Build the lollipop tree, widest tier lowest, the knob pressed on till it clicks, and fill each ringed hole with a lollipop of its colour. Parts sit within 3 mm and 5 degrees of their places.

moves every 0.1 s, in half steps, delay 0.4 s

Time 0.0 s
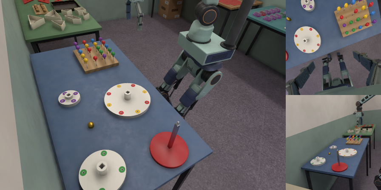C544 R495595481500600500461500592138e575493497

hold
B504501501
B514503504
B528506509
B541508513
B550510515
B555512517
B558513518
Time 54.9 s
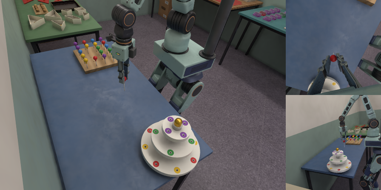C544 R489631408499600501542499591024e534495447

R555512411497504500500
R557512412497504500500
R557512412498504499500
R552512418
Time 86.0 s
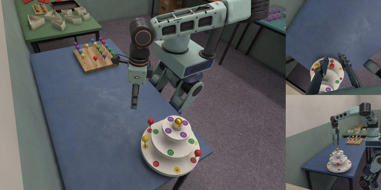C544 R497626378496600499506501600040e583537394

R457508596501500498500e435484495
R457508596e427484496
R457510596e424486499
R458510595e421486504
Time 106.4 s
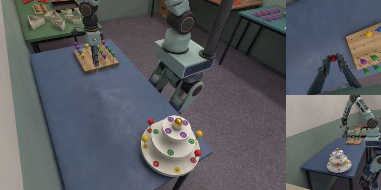C544 R446639451499600501460498592024e509505446

R527496391498494499500
R526494393497494500500
R527496394499494502500
R527496394500494500500
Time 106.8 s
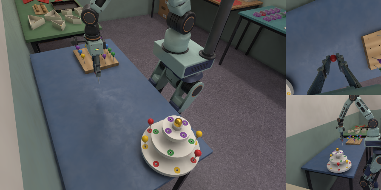C544 R452638428498600501456498590024e514505438

R527496394500494500500e520516452
R527496394499492502500
R530496391497492500500
R533496396497494500500
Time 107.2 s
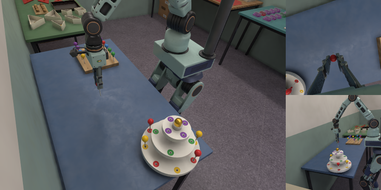C544 R459637404498600501452498588024e518507429

R540496401499494502500
R551494403499492502500
R560496407499492502500
R569496412500494500500
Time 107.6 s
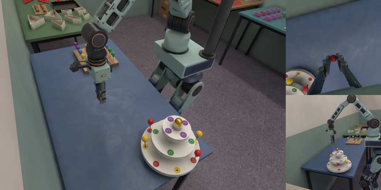C544 R465636380498600501448498585024e522511419

R576496420500494500500
R582496425498494499500
R585496432497494500500
R589496435499494502500
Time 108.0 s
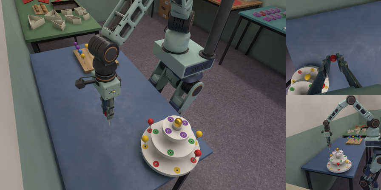C544 R477635360496600501443497582024e529515411

R591496439500494500500e549510477
R592496438498494499500
R587498439500494500500
R582504445500494500500
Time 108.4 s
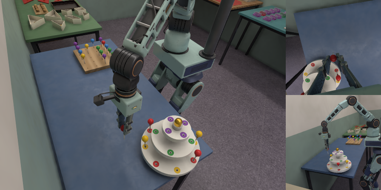C544 R495634344496600500440498580024e537517406

R562514457497494500500
R537520476497496500500
R516514490
hold
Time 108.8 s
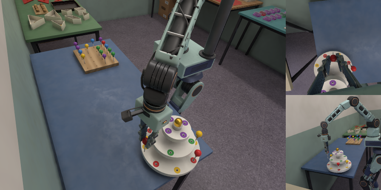C544 R515634330496600500436497577024e547521400

hold
hold
R500512500503498500500
R500524500
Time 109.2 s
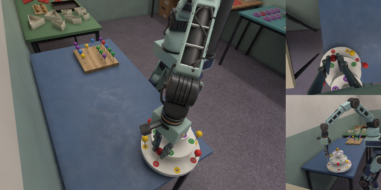C544 R522637325495600499434498575024e549523398

R498526499502500501500
R499522502
R500518500
R500520500
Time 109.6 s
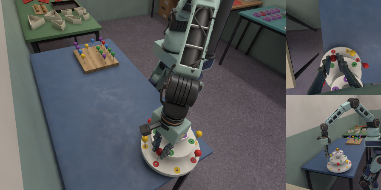C544 R522639325496600500434497575024e549524397

R499520502
R499518502
R500510500
hold
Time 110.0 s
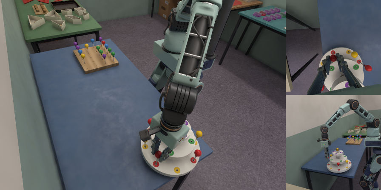C544 R522643325495600500434496575024e549526395

hold
R500500500500500500516
hold
hold
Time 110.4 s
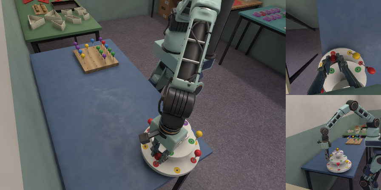C544 R522647325495600500434496575024e548528395

hold
R500496500
R500474500
R500450503
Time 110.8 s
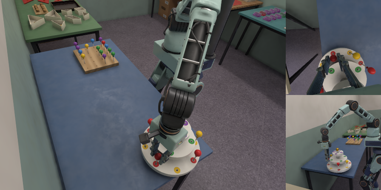C544 R522647325495600501434496575040e548528395

R499426512
R492416527
R481430554
R471450579501500498500
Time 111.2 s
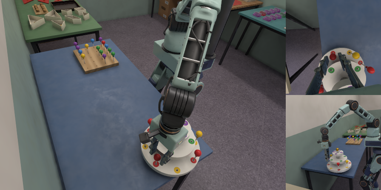C544 R522643325495600500434497575040e549525397

R465476592
R463494598
R463504598
R463508598501500498500
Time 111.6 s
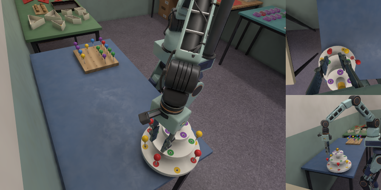C544 R519627334495600500434497575040e548513409

R462508600
R463508598e496474548
R465508600
R464508597
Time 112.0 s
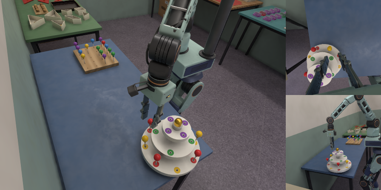C544 R510626358496600500434498575040e544503422

R462508600
R463508598
R463508598
R464508597
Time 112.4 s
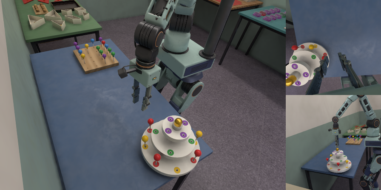C544 R503628378497600500434498575040e542498433

R464508597501500498500
R463508598
R462508600
R464508597
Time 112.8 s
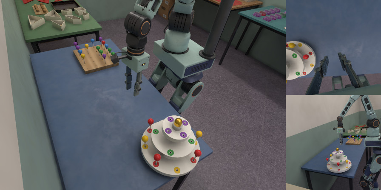C544 R495629399497600500434498575040e540495443

R464508597
R463510598
R462510600
R462508600
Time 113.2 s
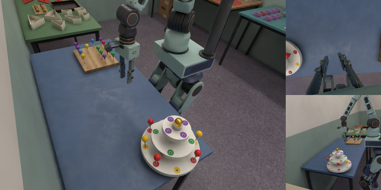C544 R487631421498600500434499575040e537494450

R463508598
R463508598503500500500
R462508597
R462508600
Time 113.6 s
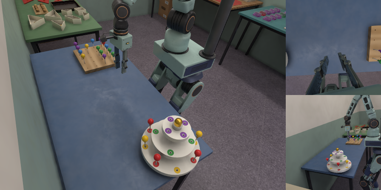C544 R479633443498600499434499575040e533494454

R463510601e451516510
R464510597
R463508595
R462508600501500498500
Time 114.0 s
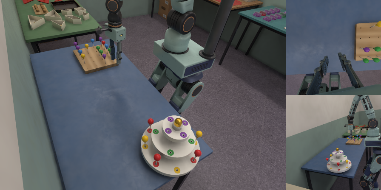C544 R470635465499600500434499575040e524496457

R463508598
R463508598
R463508598
R463508598
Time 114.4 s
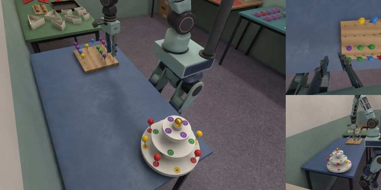C544 R462637487499600500434500575040e512500462

R464508597
R464508597e457538542
R466508595
R468506589502502501500
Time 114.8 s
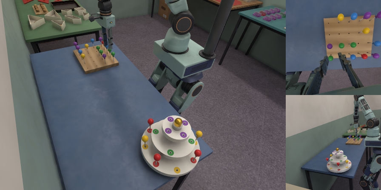C544 R454639509500600500434500575040e501507471

R474504571
R482504549
R490502523
hold
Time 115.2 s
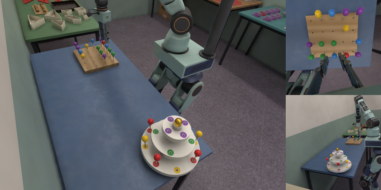C544 R446640530501600500434500575040e492515482

hold
hold
R500514500
R500530500
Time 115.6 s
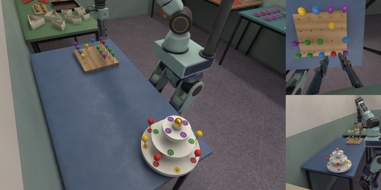C544 R443641539500600500434500575040e490519486

R500538500
R500540500
R499534502
R500526500
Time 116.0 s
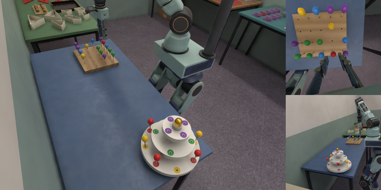C544 R443643539500600500434500575040e489520486

R500514500
hold
hold
R500500500500500500481
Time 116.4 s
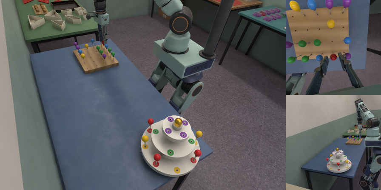C544 R443651539500600500434500575040e486523488

hold
hold
hold
R500496500
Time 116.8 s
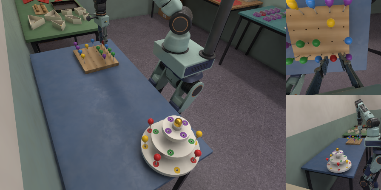C544 R443652539500600501434500575040e486524488

R500476500
R500450500500500500496
R500424500
R501408498e530462475
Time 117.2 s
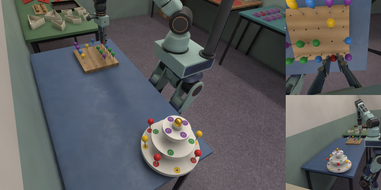C544 R443652539500600501434500575024e486524488

R502400491
R505400478
R510414455
R516432431
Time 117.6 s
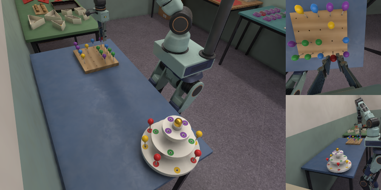C544 R443639539500600501434499575024e492516484

R519460411
R523484401500498500500
R523504396
R523510396
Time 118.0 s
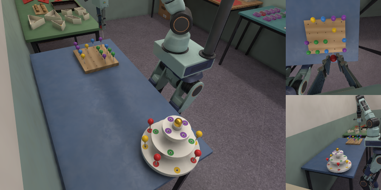C544 R445619532499600501434499575024e503506476

R522512395
R521512396
R522512398
R523512396
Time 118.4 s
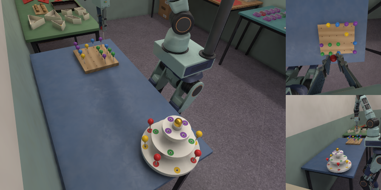C544 R450616510499600501434498575024e514499467

R523512396
R523510396499500502500
R525510397
R529512398
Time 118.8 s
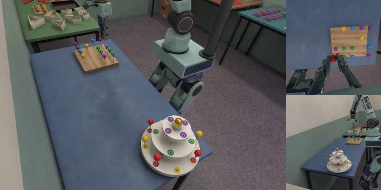C544 R454619487499600501434498575024e523496462

R534512399
R541512403
R549512406
R553512410
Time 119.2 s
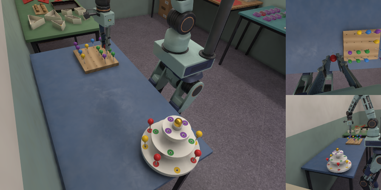C544 R460621464498600502434497575024e529494458

R561512413
R566512417
R571512423
R575512427
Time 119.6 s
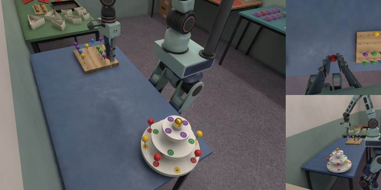C544 R470624443498600502434497575024e534493456

R580510428499502502500
R580510431
R582512432498500499500
R582512432
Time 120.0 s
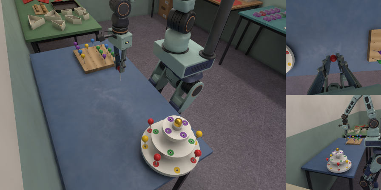C544 R485627425497600502434497575024e539493454

R582512432e517504472
R582512432
R583512433
R582512435500500500500
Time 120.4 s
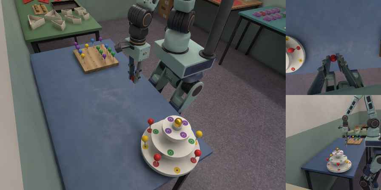C544 R503630409496600502434496575024e543493451

R582512435
R583510433
R582510435
R584512436
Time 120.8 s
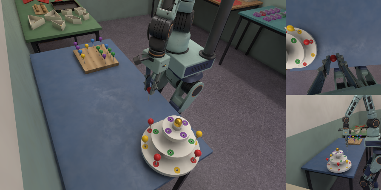C544 R521632395496600502434496575024e547494443

R581512436
R576510440
R560508453
R540506468
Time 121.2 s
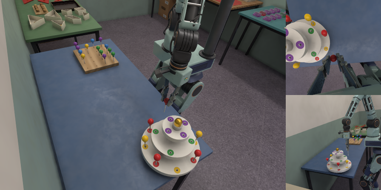C544 R540635380496600502434495575024e551497433

R520502485
hold
hold
hold
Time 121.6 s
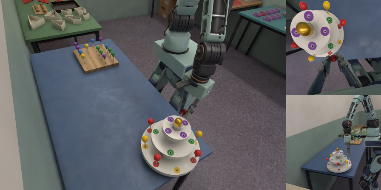C544 R554637369496600502434496575024e556501425

R500512500499500502500
R500524500
R500526500
R500522500
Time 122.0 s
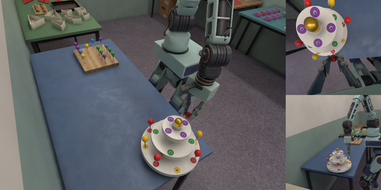C544 R556637367496600501434496575024e556501425

R500520500
R500518500
R500518500
R500518500
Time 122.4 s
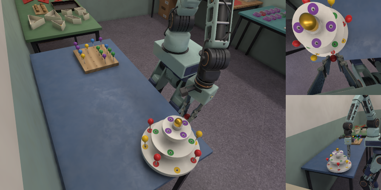C544 R556642367495600501434496575024e557503421

hold
R500504500
hold
R500500500
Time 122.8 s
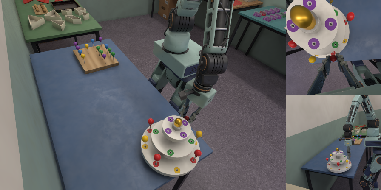C544 R556646368495600501434496575024e557505419

R500500500502500501516
hold
R500500500500500500500
hold
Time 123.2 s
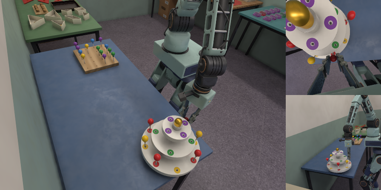C544 R556647367495600501434496575024e557505418

R500496500
R501476498
R500450500
R491424508500496500500
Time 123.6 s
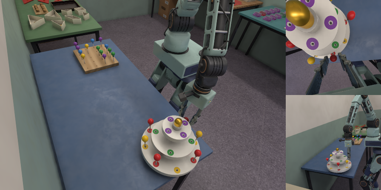C544 R556647368495600501434496575040e557505418

R477414520500494500500
R449428539500492500500
R428456555501492498500
R418482562501494498500
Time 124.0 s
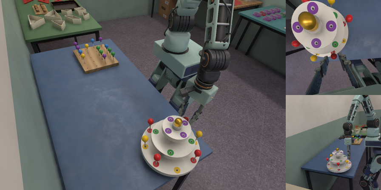C544 R555637368495600501433496574040e556501426

R414500564501494498500
R414508564500494500500
R412510566502494501500
R412510566502494501500
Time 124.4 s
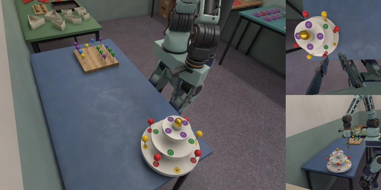C544 R541626379496600500429497571040e551494442

R412510566502494501500
R414510564502494501500
R414510567502494501500
R414512567500494500500
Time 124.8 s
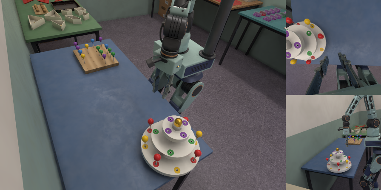C544 R522628393497600500426498567040e547493448

R415510568500494500500
R418510568502494501500
R417510570502494501500
R416510571502494501500
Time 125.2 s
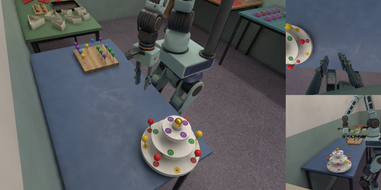C544 R503630408498600499423499564040e542493451

R419510574502494501500e463510489
R422510573502494501500
R423510574502492501500
R422510579502492501500
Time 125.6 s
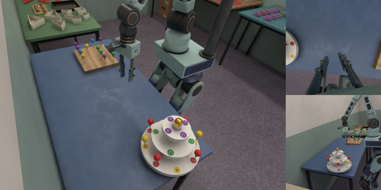C544 R485632423499600499420499560040e535494451

R425510579502494501500
R426510577502494501500
R424510577502494501500
R424512577500494500500
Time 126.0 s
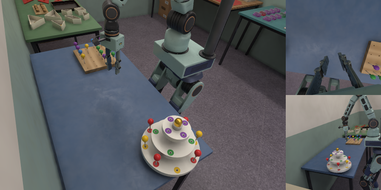C544 R465634442499600500417499556040e524497450

R426510577500494500500
R427510580502494501500
R424510580502494501500
R426510577502494501500
